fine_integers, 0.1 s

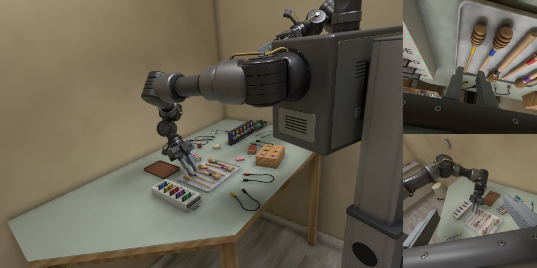R 395 -46 505, 33 88 -35, 93 -36 -4, 110. L 473 304 61, -56 -20 -80, 34 -94 0, 23. Base. Camera -371 644 543, 85 -40 -34, -46 -88 -11
39475,-4578,50539,-17867,-11791,-12019,11000,47305,30429,6143,28427,4897,-9378,2271,0,0,0

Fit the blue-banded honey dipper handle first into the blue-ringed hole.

39439,-4587,50547,-17867,-11794,-12023,11000,47571,29040,6478,29010,4996,-8024,2271,1,2,1
